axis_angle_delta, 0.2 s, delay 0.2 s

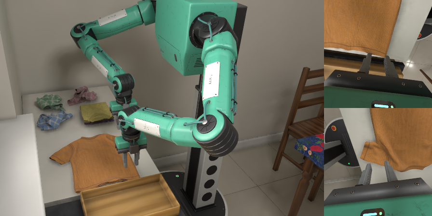R 345 20 878, 0 0 -100, 100 0 0, 34. L 381 246 852, -1 0 -100, -100 0 1, 33. Base. Camera 681 1152 1633, -36 -79 -49, -92 38 7

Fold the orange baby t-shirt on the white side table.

right position: -4.6 -0.8 0.2; rotation: -0.66 -0.73 0.17 0.2
left position: -1.1 0.1 -1.2
base: 0.0 0.0 0.0
